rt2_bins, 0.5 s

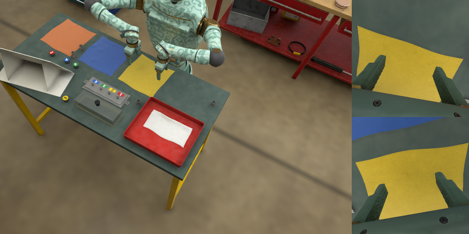R 398 -108 947, -1 0 -100, -100 1 1, 80. L 405 102 948, -2 0 -100, 100 0 -2, 80. Base. Camera 1402 585 2271, -49 -17 -85, -46 88 9

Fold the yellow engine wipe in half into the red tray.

0 125 118 84 128 128 117 69 132 121 84 129 127 117 70 128 128 128
